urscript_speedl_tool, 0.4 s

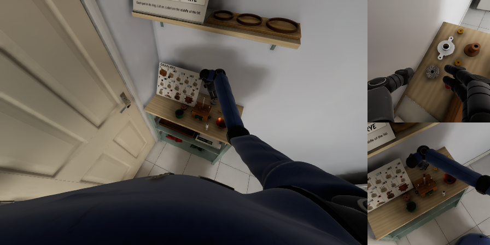R 272 785 774, 48 86 19, 2 21 -98, 72, tips 0 -48 177, 15 46 178, -15 46 178. Base. Camera 930, 0 86 52, 100 0 0

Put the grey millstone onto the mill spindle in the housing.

speedl(in_tool([-0.063, 0.004, 0.157, -0.26, 0.06, -0.95]), a=5)
rq_move(134)
set_thumb([0.000, 0.000, 0.000])
set_index([0.000, 0.000, 0.000])
set_middle([0.000, 0.000, 0.000])
set_base([0.000, 0.000, 0.000])
